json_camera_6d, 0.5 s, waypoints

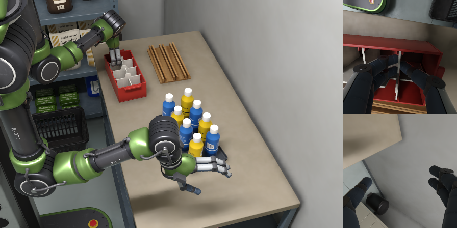R 108 184 1109, 76 41 50, 64 -57 -51, 100, tips 0 -59 146, 12 58 147, -12 58 147. L -242 -223 1725, 1 75 66, -33 -62 71, 0, tips 0 7 145, 12 -9 146, -12 -9 146. Base. Camera 1153, 3 -70 -71
{"right": {"position": [0.108, 0.184, 1.109], "rotation": [-0.076, -0.712, 0.698, 0.642, -0.571, -0.512], "gripper": 0.100, "thumb": [0.000, -0.059, 0.146], "index": [0.012, 0.058, 0.147], "middle": [-0.012, 0.058, 0.147]}, "left": {"position": [-0.242, -0.223, 1.725], "rotation": [-0.942, 0.228, -0.245, -0.334, -0.622, 0.708], "gripper": 0.000, "thumb": [0.000, 0.007, 0.145], "index": [0.012, -0.009, 0.146], "middle": [-0.012, -0.009, 0.146]}, "base": [0.000, 0.000, 0.000]}

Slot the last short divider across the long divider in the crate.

{"right": {"position": [0.108, 0.184, 1.109], "rotation": [-0.076, -0.712, 0.698, 0.642, -0.571, -0.512], "gripper": 0.100, "thumb": [0.000, -0.059, 0.146], "index": [0.012, 0.058, 0.147], "middle": [-0.012, 0.058, 0.147]}, "left": {"position": [-0.241, -0.240, 1.709], "rotation": [-0.944, 0.224, -0.243, -0.330, -0.622, 0.710], "gripper": 0.009, "thumb": [0.000, 0.015, 0.145], "index": [0.012, -0.016, 0.146], "middle": [-0.012, -0.016, 0.146]}, "base": [0.000, 0.000, 0.000]}
